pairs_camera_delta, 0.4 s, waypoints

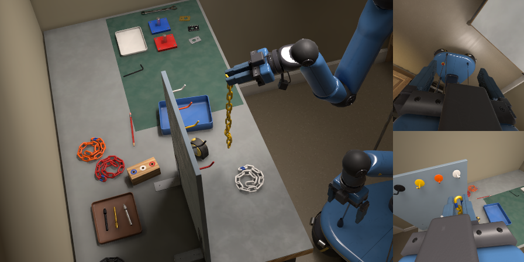R 99 -157 1613, -91 27 31, -5 -81 58, 19. L 452 232 1683, 7 65 76, -66 -54 52, 94. Base. Camera 1626, -7 -64 -76

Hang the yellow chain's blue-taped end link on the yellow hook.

R: position x=-24 y=+72 z=-63 rotation rx=+0.0 ry=-0.2 rz=+0.2 grip=-3 | L: position x=+0 y=+0 z=+0 rotation rx=+0.1 ry=+0.0 rz=+0.0 | base forward=+0 left=+0 turn_left=+0.0
